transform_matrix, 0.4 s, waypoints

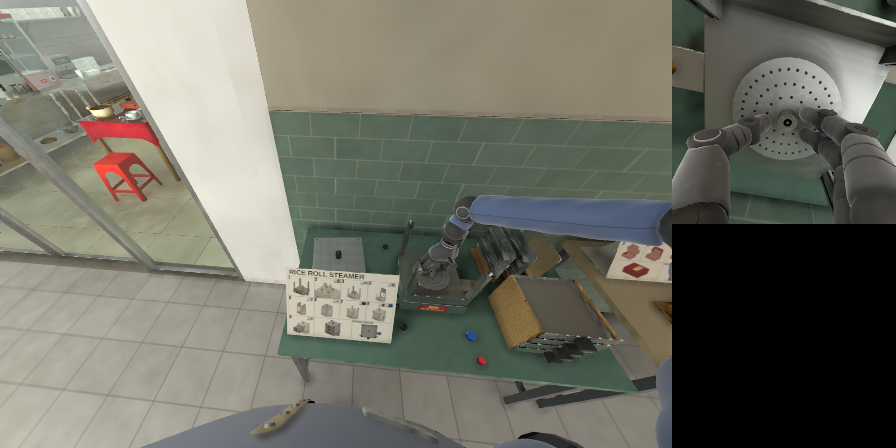R 728 -376 120, 0 0 -100, -17 99 0, 36, tips 0 -28 176, 15 29 178, -15 31 178. Base. Camera 138 -1 978, 70 7 -71, 10 -100 -1
matrix: -0.986 -0.169 -0.003 0.728 -0.169 0.986 0.003 -0.376 0.003 0.003 -1.000 0.120; gripper: 0.036; thumb: 0.000 -0.028 0.176; index: 0.015 0.029 0.178; middle: -0.015 0.031 0.178
base: 0.000 0.000 0.000

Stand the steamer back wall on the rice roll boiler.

matrix: -0.986 -0.169 -0.009 0.728 -0.169 0.986 0.009 -0.376 0.007 0.011 -1.000 0.128; gripper: 0.035; index: 0.015 0.028 0.178; middle: -0.015 0.028 0.178
base: 0.000 0.000 0.001
